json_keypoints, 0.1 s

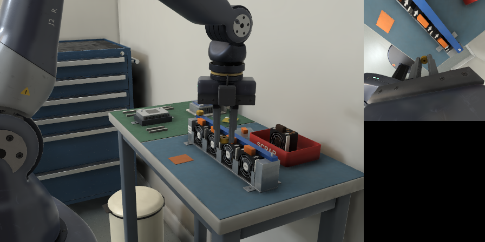R 467 -92 110, -1 0 -100, 66 -75 0, 18. Base. Camera -90 -528 382, 67 67 -32, 71 -71 0
{"arm": {"points": [467.9, -91.2, 229.8, 454.5, -77.2, 109.8, 479.6, -106.0, 109.7]}, "base": [0.0, 0.0, 0.000]}

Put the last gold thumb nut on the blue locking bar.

{"arm": {"points": [480.3, -109.5, 244.0, 465.8, -104.8, 124.0, 494.1, -115.8, 124.0]}}
